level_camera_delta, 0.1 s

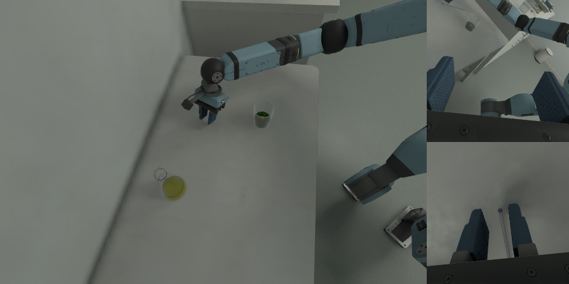R -87 642 430, -21 93 -31, -83 0 56, 27. L 303 345 -121, -26 19 95, 84 -44 32, 94. Camera 690, -9 89 45, 99 10 0

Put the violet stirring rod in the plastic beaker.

R499521498500499500499
